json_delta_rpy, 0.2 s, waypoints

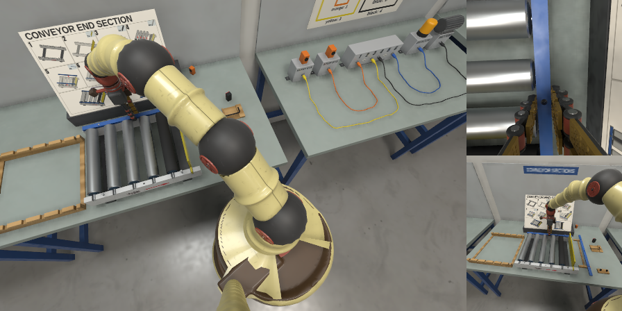R 774 129 96, 0 0 -100, 93 -36 0, 19. Base. Camera 31 154 901, 34 -28 -90, -62 -78 1

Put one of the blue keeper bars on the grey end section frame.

{"arm": {"position": {"x": -0.7, "y": 0.1, "z": 0.5}, "grip": 0.26}, "base": {"forward": 0.0, "left": -0.2, "turn_left": 0.0}}
